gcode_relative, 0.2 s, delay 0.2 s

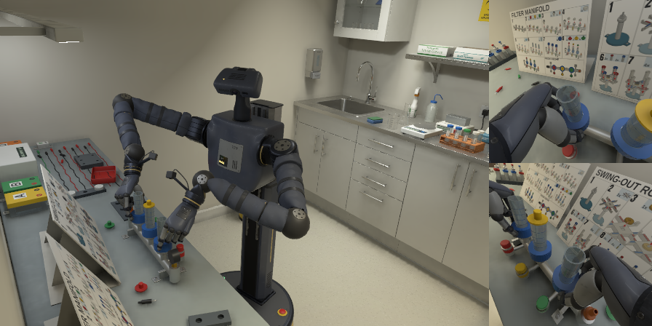R 506 -91 105, -9 40 -91, 98 21 0, 35, tips 15 13 124, 15 83 125, 6 44 64, -9 41 56, -22 41 51. L 560 115 106, 18 -37 -91, -90 -43 0, 36, tips 15 -11 124, 15 -81 125, 7 -44 63, -10 -41 57, -22 -41 52. Base. Camera 1217 929 793, -73 -57 -38, -63 78 4

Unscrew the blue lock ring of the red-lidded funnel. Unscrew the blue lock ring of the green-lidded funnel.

T1 G91 G1 X-1.7 Y0.3 Z0.0 A0.0 B0.1 C-19.2 S44.2
T1 M100 (thumb) 0.0 -1.4 0.0
T1 M100 (index) 0.0 1.0 0.0
T1 M100 (middle) 0.0 -0.1 4.5
T1 M100 (ring) 0.4 -0.5 4.4
T1 M100 (little) -0.2 -0.5 1.5
T2 G91 G1 X2.1 Y-0.2 Z0.4 A0.0 B-0.2 C-19.2 S43.5
T2 M100 (thumb) 0.2 1.3 0.0
T2 M100 (middle) 0.0 0.7 5.2
T2 M100 (ring) 0.1 0.5 2.0
T2 M100 (little) 0.5 1.5 3.3
